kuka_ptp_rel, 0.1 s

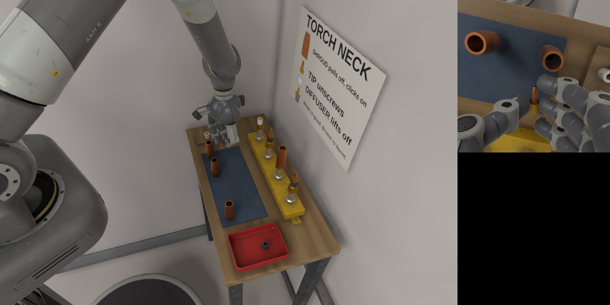R joints 0 51 10 101 -28 36 -57, 596 71 937, -1 -3 -100, 34 94 -3, 10, tips 0 -17 175, 30 13 177, 0 16 179, -30 13 177. Torso joints 937. Base. Camera 126 -442 1611, 47 50 -73, 71 -71 -3

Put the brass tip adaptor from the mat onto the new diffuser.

PTP_REL {A1 -0.08, A2 -2.06, A3 -0.41, A4 0.95, A5 1.31, A6 1.08, A7 2.34}
GRIP(0.0)
